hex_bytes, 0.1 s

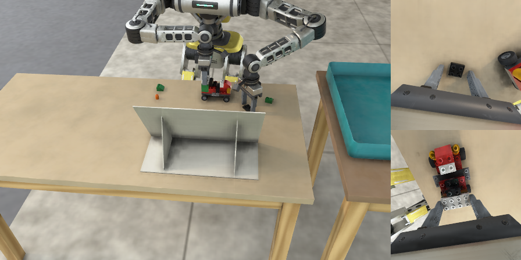R 22 856 1342, 0 100 0, -16 0 -99, 63. L 202 935 1236, 0 100 0, -47 0 88, 56. Base. Camera 948, -2 65 76, 100 3 0

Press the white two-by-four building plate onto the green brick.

7FF7F68248008008008638008008008008008007CD800800800
